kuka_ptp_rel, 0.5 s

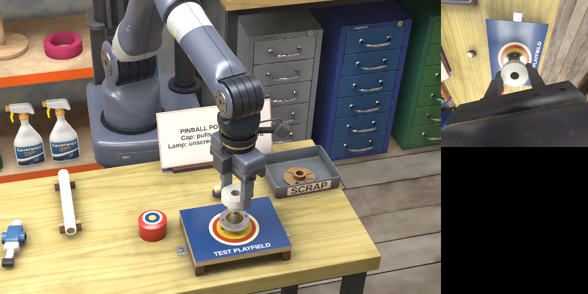R joints -16 40 63 0 78 -97, 569 145 125, -1 0 -100, 92 39 -1, 50. Torso joints 416. Camera 1597 -119 1036, -78 18 -60, 21 98 2

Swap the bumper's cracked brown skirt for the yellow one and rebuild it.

PTP_REL {A1 0.04, A2 0.48, A3 0.87, A4 0.00, A5 -1.35, A6 -0.05}
GRIP(43.1)
